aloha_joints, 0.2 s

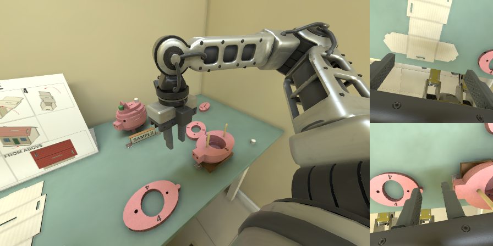R joints 124 51 -105 125 -66 89 62, 335 -175 132, 0 0 -100, 16 -99 0, 32. L joints 149 52 -115 115 131 -98 58, 321 211 242, 0 0 -100, 0 -100 0, 110. Torso joints 238. Base. Head -35 35. Camera 112 -50 368, 67 -47 -57, -57 -82 0
[2.607, 0.901, -2.002, 2.006, 2.291, -1.708, 1.017, 1.00, 2.161, 0.885, -1.825, 2.173, -1.153, 1.545, 1.076, 0.29, 0.238, 0.000, 0.000, 0.000, -0.610, 0.610]

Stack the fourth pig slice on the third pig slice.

[2.607, 0.901, -2.002, 2.007, 2.292, -1.708, 1.018, 1.00, 2.097, 0.803, -1.772, 2.174, -1.173, 1.525, 0.824, 0.29, 0.238, 0.000, 0.000, 0.000, -0.609, 0.609]
